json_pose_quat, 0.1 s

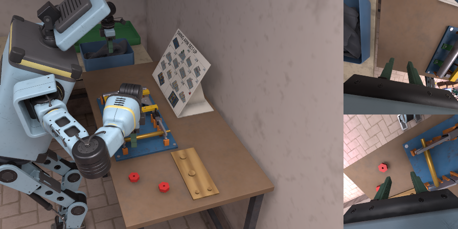R 348 -317 140, 0 0 -100, 24 97 0, 52. L 395 385 181, 0 0 -100, 1 -100 0, 36. Base. Camera 133 -1350 1036, 27 76 -60, 95 -32 2
{"right": {"position": [0.348, -0.317, 0.140], "rotation": [0.002, 0.119, 0.993, 0.000], "gripper": 0.052}, "left": {"position": [0.395, 0.385, 0.181], "rotation": [0.001, -1.000, -0.003, 0.002], "gripper": 0.036}, "base": [0.000, 0.000, 0.000]}

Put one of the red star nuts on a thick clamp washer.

{"right": {"position": [0.335, -0.372, 0.117], "rotation": [0.000, 0.142, 0.990, -0.002], "gripper": 0.053}, "left": {"position": [0.395, 0.385, 0.182]}}
